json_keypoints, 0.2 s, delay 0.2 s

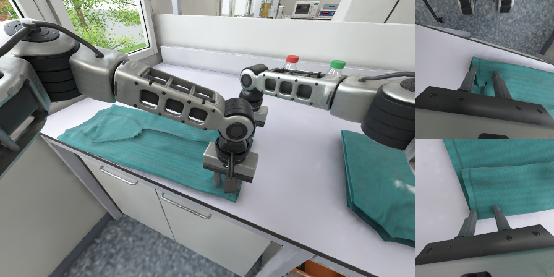R 566 -73 23, 0 0 -100, 27 96 0, 38. L 366 -17 23, 1 0 -100, 27 96 0, 37. Base. Head 6 41. Camera 124 8 397, 75 7 -66, 10 -100 0
{"right": {"points": [566.4, -73.1, 143.2, 558.4, -100.9, 23.2, 574.0, -45.6, 23.1]}, "left": {"points": [365.7, -17.5, 143.2, 374.1, 10.0, 23.2, 358.7, -44.9, 23.1]}, "base": [0.0, 0.0, 0.000], "head": [0.099, 0.721]}

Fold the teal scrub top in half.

{"right": {"points": [566.4, -72.9, 140.3, 558.4, -100.8, 20.4, 574.0, -45.4, 20.3]}, "left": {"points": [366.0, -17.5, 141.1, 374.2, 10.0, 21.2, 358.9, -44.9, 21.1]}}
